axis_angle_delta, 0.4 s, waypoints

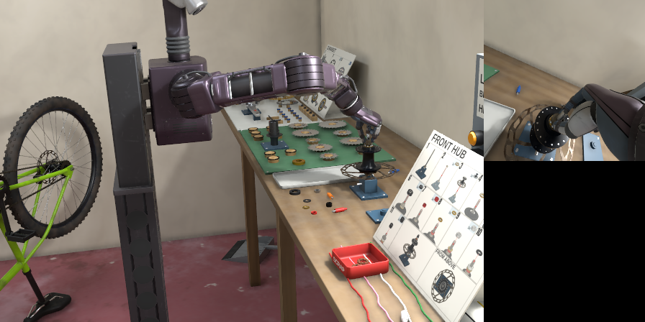R 566 -88 166, 5 24 -97, 98 -20 0, 4, tips 14 27 104, 14 50 106, 6 38 52, -9 36 47, -18 35 43. Base. Camera -22 -1746 673, 12 94 -30, 99 -15 -6

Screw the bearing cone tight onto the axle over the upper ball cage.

position: -0.4 0.1 -0.2; rotation: -0.01 0.01 -1.00 45.9; gripper: 0.0; thumb: 0.0 0.5 -0.1; index: 0.1 -0.6 -0.1; middle: 0.0 0.0 0.0; ring: 0.0 0.0 0.0; little: 0.0 -0.1 0.1
base: 0.0 0.0 0.0
